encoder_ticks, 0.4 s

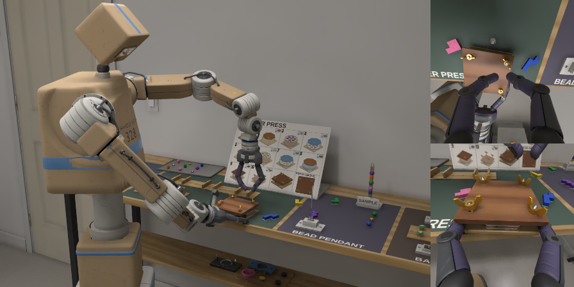R joints 44 3 -108 69 23 -18 148, 406 134 11, 54 75 -38, 81 -58 0, 118, tips 0 -68 146, 0 67 147. L joints 95 8 -113 61 -72 15 -58, 478 174 103, 0 0 -100, 92 -40 1, 13, tips 0 15 145, 0 -14 145. Torso joints 594. Base. Camera 337 -1414 692, 1 97 -26, 100 -1 -1
2550,2082,815,2830,2310,1844,3735,118,0,-68,146,0,67,147,3130,2135,757,2744,1233,2214,1383,13,0,15,145,0,-14,145,594,0,0,2048

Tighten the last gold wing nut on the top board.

2555,2085,815,2839,2309,1838,3731,103,0,-46,150,0,31,150,3171,2223,778,3077,1244,2136,2088,17,0,17,146,0,-17,146,591,0,0,2048
